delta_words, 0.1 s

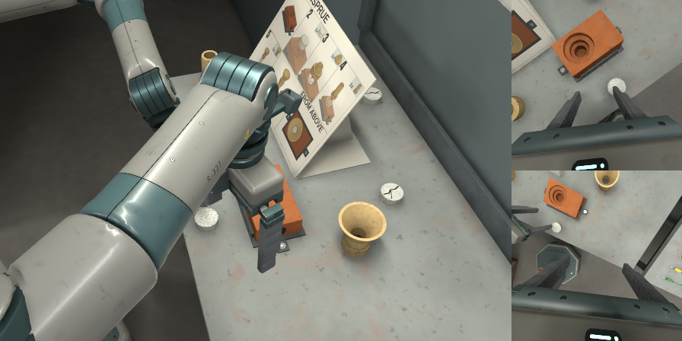R -12 635 432, 0 100 0, 56 0 -83, 128. L -88 882 706, 33 94 -7, -19 0 -98, 78. Camera 942, 2 76 65, 100 -2 0

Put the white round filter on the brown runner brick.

R tipaway 0 L right 1 down 6 near 44 tipaway 0
